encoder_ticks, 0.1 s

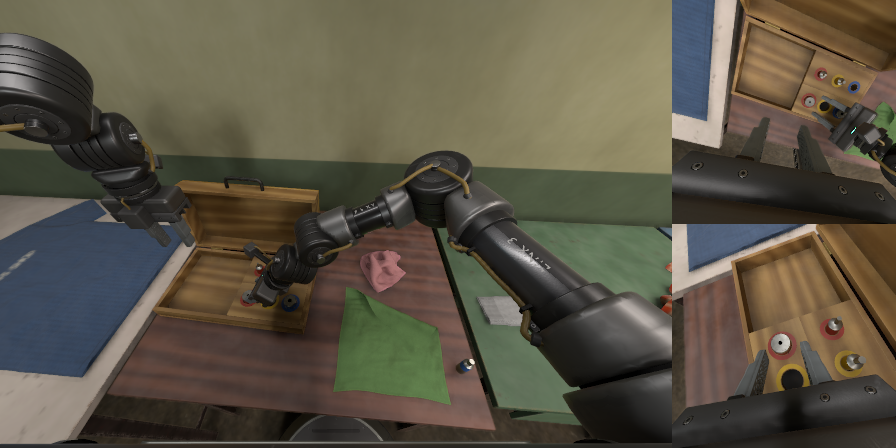R joints 90 -9 -114 96 -29 -19 -70, 429 215 89, 15 63 -77, 97 -23 0, 45. L joints 138 44 -130 123 -69 26 -18, 436 331 282, 0 0 -100, 0 -100 0, 40. Torso joints 754. Base. Head 0 45. Camera 131 2 633, 71 0 -71, 0 -100 0
3071,1946,749,3139,1722,1829,1253,45,3621,2550,570,3450,1260,2342,1840,40,754,0,0,2048,2048,2559

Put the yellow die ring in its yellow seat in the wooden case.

3085,2045,727,3228,1766,1853,1172,45,3619,2551,569,3451,1261,2338,1841,40,756,0,0,2048,2049,2560
